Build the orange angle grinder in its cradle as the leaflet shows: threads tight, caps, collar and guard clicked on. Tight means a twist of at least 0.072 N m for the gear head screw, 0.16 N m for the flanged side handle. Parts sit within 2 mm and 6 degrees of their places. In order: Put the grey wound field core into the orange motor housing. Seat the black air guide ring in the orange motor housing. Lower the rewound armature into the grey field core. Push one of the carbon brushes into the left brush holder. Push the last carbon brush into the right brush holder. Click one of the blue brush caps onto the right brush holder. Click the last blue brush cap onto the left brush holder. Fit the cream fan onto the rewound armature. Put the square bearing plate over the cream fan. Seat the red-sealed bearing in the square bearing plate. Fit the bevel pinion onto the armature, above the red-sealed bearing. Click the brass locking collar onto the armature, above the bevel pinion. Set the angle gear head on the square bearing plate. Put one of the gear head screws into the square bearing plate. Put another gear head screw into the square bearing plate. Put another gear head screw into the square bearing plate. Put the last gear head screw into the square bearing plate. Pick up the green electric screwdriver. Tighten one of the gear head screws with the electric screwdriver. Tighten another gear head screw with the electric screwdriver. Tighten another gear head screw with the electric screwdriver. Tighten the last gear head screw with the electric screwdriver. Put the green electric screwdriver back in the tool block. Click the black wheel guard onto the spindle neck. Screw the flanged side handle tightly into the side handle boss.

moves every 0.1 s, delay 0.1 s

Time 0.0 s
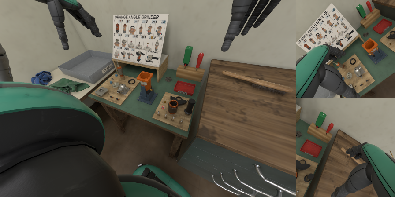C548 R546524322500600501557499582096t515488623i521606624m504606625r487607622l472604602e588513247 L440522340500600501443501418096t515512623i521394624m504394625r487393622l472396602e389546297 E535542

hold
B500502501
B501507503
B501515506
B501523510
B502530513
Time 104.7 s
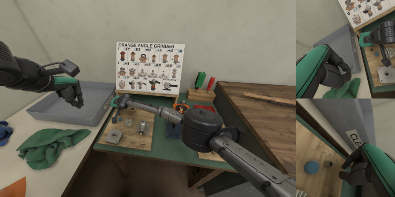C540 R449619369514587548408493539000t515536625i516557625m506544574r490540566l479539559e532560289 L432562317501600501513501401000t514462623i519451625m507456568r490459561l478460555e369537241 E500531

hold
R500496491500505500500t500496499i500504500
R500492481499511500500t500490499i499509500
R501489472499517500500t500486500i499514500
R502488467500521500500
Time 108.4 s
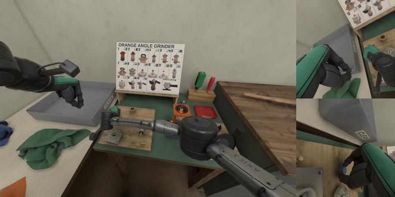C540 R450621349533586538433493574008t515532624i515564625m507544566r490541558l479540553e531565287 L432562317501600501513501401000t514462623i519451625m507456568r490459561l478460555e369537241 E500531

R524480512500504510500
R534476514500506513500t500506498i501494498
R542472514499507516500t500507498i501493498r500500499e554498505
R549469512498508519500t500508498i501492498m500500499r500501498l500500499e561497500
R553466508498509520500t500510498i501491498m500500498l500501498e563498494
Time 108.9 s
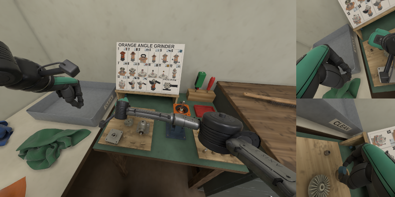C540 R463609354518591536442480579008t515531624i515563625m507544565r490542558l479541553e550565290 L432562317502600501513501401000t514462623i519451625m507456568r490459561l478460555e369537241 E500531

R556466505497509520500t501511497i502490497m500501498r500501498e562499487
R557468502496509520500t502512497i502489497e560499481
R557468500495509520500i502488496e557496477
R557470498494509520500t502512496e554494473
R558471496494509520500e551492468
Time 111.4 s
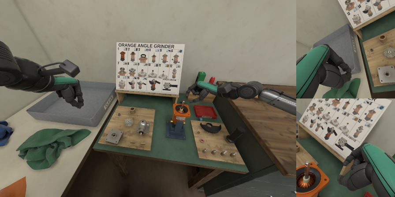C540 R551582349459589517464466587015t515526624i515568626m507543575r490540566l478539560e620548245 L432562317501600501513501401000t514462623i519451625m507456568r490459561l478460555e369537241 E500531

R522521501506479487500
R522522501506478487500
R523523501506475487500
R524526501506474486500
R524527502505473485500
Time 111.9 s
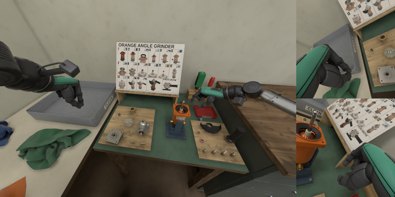C540 R562592350472595514429470563015t515526624i515568626m507543575r490540566l478539560e617552249 L432562317501600501513501401000t514462623i519451625m507456568r490459561l478460555e369537241 E500531

R523527502503473485500
R521527501502473486500
R519527501501474487500
R516526501500476488500e482503526
R512523501500481490500e485500522
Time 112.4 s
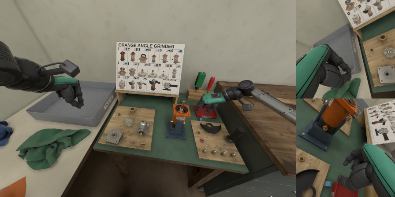C540 R575608350491599511402489519015t515526624i515568626m507543575r490540566l478539560e609558261 L432562317501600501513501401000t514462623i519451625m507456568r490459561l478460555e369537241 E500531

R508521501500488493500
R504517500500494496500
hold
R500502500500499499500
hold
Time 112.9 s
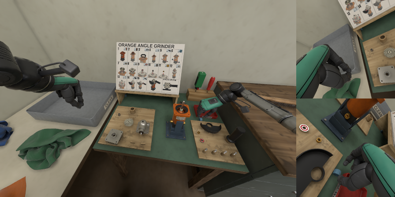C540 R579617350499600510400499498015t515526624i515568626m507543575r490540566l478539560e604559268 L432562317501600501513501401000t514462623i519451625m507456568r490459561l478460555e369537241 E500531

hold
R501507501
R501513502
R500515501
R500512500
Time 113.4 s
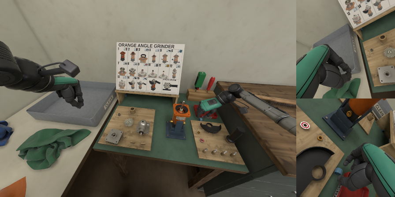C540 R579621351500600510400500498015t515526624i515568626m507543575r490540566l478539560e602561269 L432562317501600501513501401000t514462623i519451625m507456568r490459561l478460555e369537241 E500531

R501507500
hold
hold
Rt500503500i500496499
Rt500505500i500494500
hold
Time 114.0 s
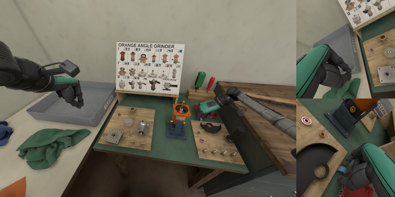C540 R579624351500600510400500498014t515526624i515567626m507543575r490540566l478539560e602562269 L432562317501600501513501401000t514462623i519451625m507456568r490459561l478460555e369537241 E500531

Rt500504500i500495500
Rt500503500i501494500 Li500498500
Rt500504500i501494500
Rt500504500i501494500
Rt500504500i501494500
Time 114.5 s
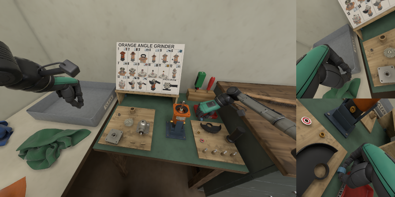C540 R579624351500600510400500498003t515533624i516558626m507543575r490540566l478539560e602562269 L432562317501600501513501401000t514462623i519451625m507456568r490459561l478460555e369537241 E500531

Rt499500500
Rt500504499i500494498m500500499r500500499l501500499
Rt501508497i501492496m500500497r500500497l501500497
Rt501509497i501494497
Rt501510497i501492497m500500497r500500497l501500497
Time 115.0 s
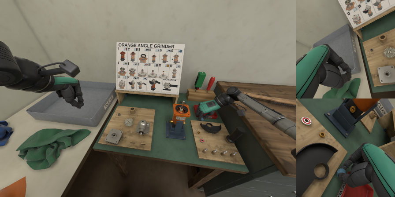C540 R579624351500600510400500498000t515534624i516554626m507543573r490540564l479539558e602562269 L432562317501600501513501401000t514462623i519451625m507456568r490459561l478460555e369537241 E500531

Rt501509498m500500497r500500497l501500497
Rm500500497
R499498500m500500497r500500497l500501498
R499491499
R500483498500502500500m500500497r500501498l500501499
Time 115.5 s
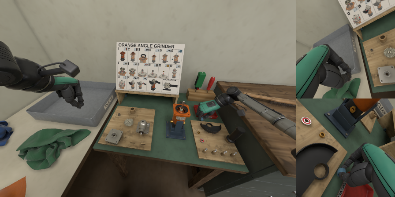C540 R579624351500600510400500498000t515536624i516555626m507543568r490540560l479539554e602562269 L432562317501600501513501401000t514462623i519451625m507456568r490459561l478460555e369537241 E500531

R501481496500507500500
R500484493500512501500
R500485489499517502500m500501498r500501499l500501499
R500484484499521502500
R500486477499524502500
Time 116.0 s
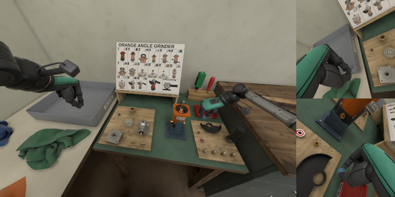C540 R579615348500600509401499515000t515536624i516555626m507544565r490541558l479540553e609559261 L432562317501600501513501401000t514462623i519451625m507456568r490459561l478460555e369537241 E500531

R499489471499526503500
R498493468499527503500
R498497467499527503500
R498500468499526503500
R498502470499524502500
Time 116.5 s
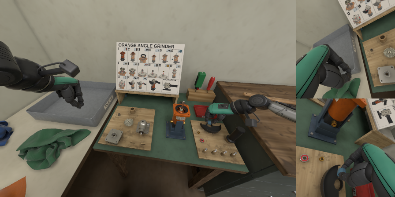C540 R579610333501600508419496559000t515536624i516555626m507545564r490542558l479541552e622546239 L432562317501600501513501401000t514462623i519451625m507456568r490459561l478460555e369537241 E500531

R498504473498522502500
R498507475498521502500
R498508479499519502500
R499509483499517501500
R499510486499515501500
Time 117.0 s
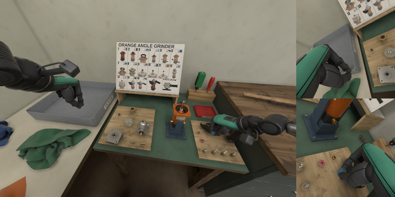C540 R578613319500600506450495586000t515536624i516555626m507545564r490542558l479541552e624532226 L432562317501600501513501401000t514462623i519451625m507456568r490459561l478460555e369537241 E500531

R499511488499514501500
R499512492499509501500
R500512497500505500500
R500509499
hold
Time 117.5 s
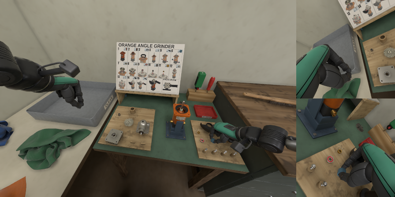C540 R578619314499600505468495595000t515536624i516555626m507545564r490542558l479541552e624531225 L432562317501600501513501401000t514462623i519451625m507456568r490459561l478460555e369537241 E500531

hold
hold
R500500500501500501500
R501500500503500501500
R501500499503500501500
R500500499503500501500
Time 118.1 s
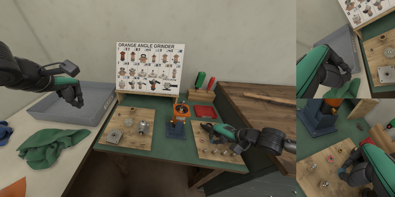C540 R578620314499600507469493595000t515536624i516555626m507545564r490542558l479541552e624531225 L432562317501600501513501401000t514462623i519451625m507456568r490459561l478460555e369537241 E500531

R500501500503500501500
R500501500504500501500
R501500500504500501500
R501500499503500501500
R501500499503500501500
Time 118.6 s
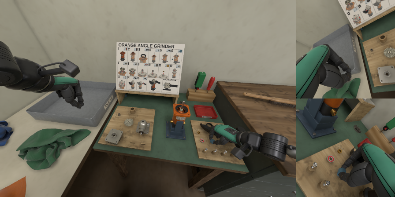C540 R578621314497599513469487594000t515536624i516555626m507545564r490542558l479541552e624530224 L432562317501600501513501401000t514462623i519450625m507456568r490459561l478460555e369537241 E500531

R500501500503500502500
R500501500503500502500
R500500500503500501500
R500500500504500501500
R500501499503500501500
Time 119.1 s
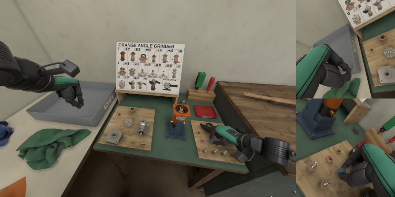C540 R578621314494598518469481593000t515536624i516555626m507545564r490542558l479541552e624531222 L432562317501600501513501401000t514462623i519450625m507456568r490459561l478460555e369537241 E500531

R500502499502500501500
R500503500502500501500t500506498i501493498r500501499
R500502500t500502499i500498499r500501500
R501500499t500499500i500501500r500499500
R501500498t500499500i500501500r500499500
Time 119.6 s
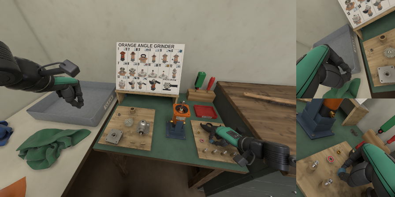C540 R578622314492597523469476592000t515535624i516555626m507545564r490542557l479541552e624532221 L432562317501600501513501401000t514461623i519450625m507456568r490459561l478460555e369537241 E500531

hold
R500500499t500499500i500501500
Rt501498500i500502500
R501500499t501492500i499510499m500499503r500500502l500499502
R501500498t500491500i499512499m500498504r500499504 Li499499500
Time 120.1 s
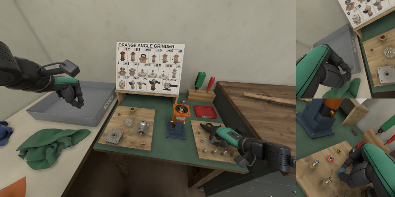C540 R578622314493597523469476592003t515533624i516557626m507545564r491541558l479541552e624531221 L432562317501600501513501401000t514461623i519450625m507456568r490459561l478460555e369537241 E500531

Rt500494500i499509500m500498505l500499505
Rm500498504 Li500499500
Rm500500502r500500502l500499504
Rm500500502
Rm500500502r500500502
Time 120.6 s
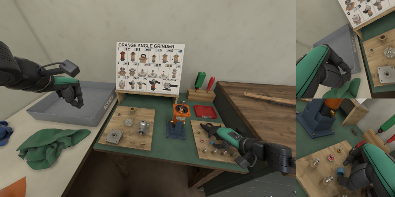C540 R578622313493597523469476592015t515525624i515569626m507542570r491540562l478539558e624531221 L432562317501600501513501401000t514462623i518451625m507456568r490459561l478460555e369537241 E500531

R500498500r500500502l501500501
R500493498m499501502
R501489496499500499500t500498500i500502500r499500502
R502487498497500498500 Li500498500
R501488501494498497500t500498500m500501501 Li500498500
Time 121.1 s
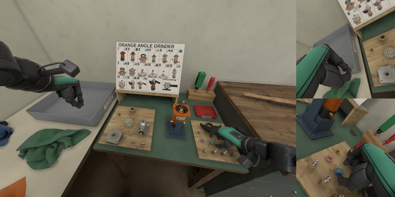C540 R579619312493597522469478592017t515524624i515570626m506542573r490540565l479539560e624529220 L432562317501600501513501401000t514462623i518451625m507456568r490459561l478460555e369537241 E500531

R499493503490496496500m500501501e499488513 Li500498500
R498497504487495495500e499494518 Li500498500
R497498504486495494500 Li500498500
R497498504485494494500 Li500498500
R497498503485493494500
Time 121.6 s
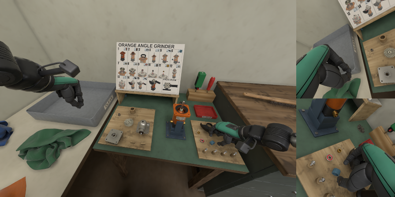C540 R579617313502600501462500592019t515523624i515571626m506543574r490540566l479539560e624525226 L432562317501600501513501401000t514462623i519451625m507456568r490459561l478460555e369537241 E500531

R498498502485491495500
R499498502489488497500
R499499501493485500500
R500499500496483502500
R500499500497483503500
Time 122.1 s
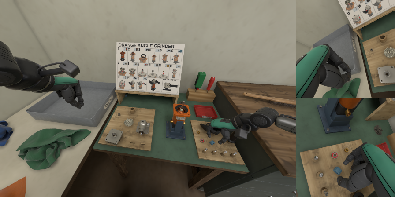C540 R578616313509598482443521580019t515523624i515571626m506543574r490540566l479539560e624539231 L432562317501600501513501401000t514462623i519451625m507456568r490459561l478460555e369537241 E500531

R500500501498483503500
R500501500498482504500
R500500500497482504500
R500499500497483503500
R500500500498483503500
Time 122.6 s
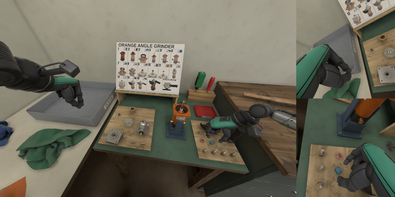C540 R578616313509598480419519556019t515523624i515571626m506543574r490540566l479539560e622547234 L432562317501600501513501401000t514462623i519451625m507456568r490459561l478460555e369537241 E500531

R500500500498483503500
R500501500496483503500
R500501501494483503500
R500502501493484504500 Li500498500
R499502501492485504500
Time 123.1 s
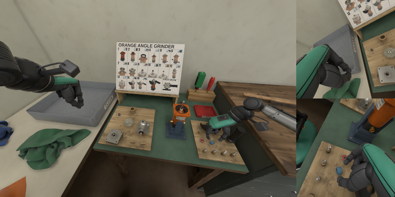C540 R578616313510597476405516526019t515523624i515571626m506543574r490540566l479539560e619557240 L432562317501600501513501401000t514462623i519451625m507456568r490459561l478460555e369537241 E500531

R499502501491486504500
R499502501491486504500
R499503501490485504500
R499502501490485504500
R499502501491486504500
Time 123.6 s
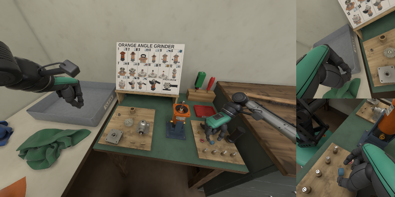C540 R577618313511592462401509494019t515523624i515571626m506543574r490540566l479539560e609567255 L432562317501600501513501401000t514462623i519451625m507456568r490459561l478460555e369537241 E500531

R499502501491486504500e484503523
R498502501491486504500e485498524
R498502501492487504500
R499502500494489503500e489495517
R500501500495492502500
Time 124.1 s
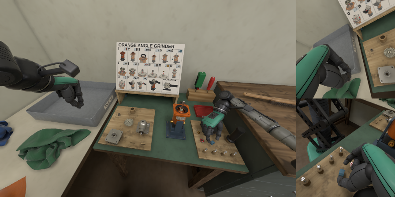C540 R577618313514587452404500471019t515523624i515571626m506543574r490540566l479539560e602568264 L432562317501600501513501401000t514462623i519451625m507456568r490459561l478460555e369537241 E500531

hold
R500501499499499500500e500497503
hold
hold
R500504500502499500500
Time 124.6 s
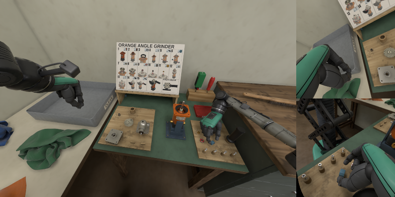C540 R577619313516585450406498466019t515523624i515571626m506543574r490540566l479539560e600566268 L432563317501600501513501401000t514462623i519451625m507456568r490459561l478460555e369537241 E500531

R501509499503498501500 Lt500497499
R501511499e501499500
R500510500e500497502
R500505500
hold
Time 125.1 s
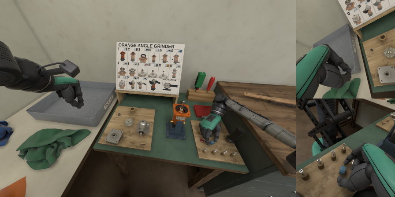C540 R577623313516586452407498464019t515523624i515571626m506543574r490540566l479539560e600566268 L432562317501600501513501401000t514462623i519451625m507456568r490459561l478460555e369537241 E500531

R500500500
Rt500502500i500496499
Rt500505500i500493499
Ri500495500
Rt500504500i500496500
Rt500504500i500496500
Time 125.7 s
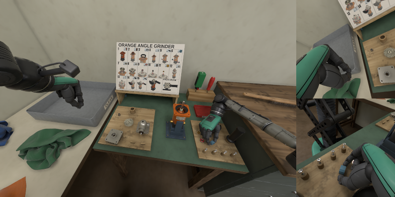C540 R577624313516586452407498464012t515528624i515566625m506543574r490540566l479539560e600566268 L432562317501600501513501401000t514462623i519451625m507456568r490459561l478460555e369537241 E500531

Ri500495500
Rt500499500i500499500
Rt500503499i500496499l500500499
Rt500508498i501492498m500500497r500500497l500500497
Rt500510497i501491497l501500497
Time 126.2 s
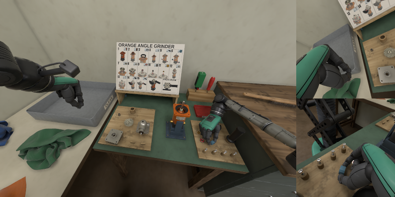C540 R577624313516586452407498464009t515529624i515563625m506544573r490540565l479539559e600566268 L432562317501600501513501401000t514462623i519451625m507456568r490459561l478460555e369537241 E500531

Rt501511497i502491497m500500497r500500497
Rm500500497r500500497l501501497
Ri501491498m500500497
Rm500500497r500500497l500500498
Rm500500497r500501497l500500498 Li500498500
